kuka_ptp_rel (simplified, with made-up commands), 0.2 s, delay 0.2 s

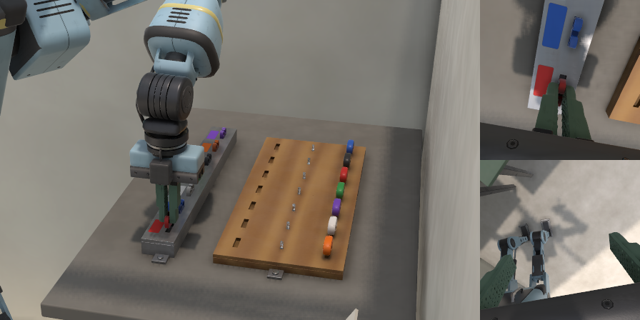R joints 28 127 27 123 -45 89 -138, 331 -320 332, 0 0 -100, 0 -100 0, 110. L joints -26 136 35 122 -80 54 5, 425 262 57, 0 0 -100, 83 55 0, 7. Torso joints 400. Base. Camera 1327 -462 720, -64 63 -44, 70 72 1

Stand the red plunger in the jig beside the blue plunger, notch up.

R: PTP_REL {A1 0.06, A2 -0.01, A3 0.01, A4 -0.03, A5 0.02, A6 0.06, A7 -0.02}
L: PTP_REL {A1 -0.68, A2 -0.01, A3 0.13, A4 0.02, A5 -0.74, A6 -0.22, A7 0.50}
L: GRIP(0.0)
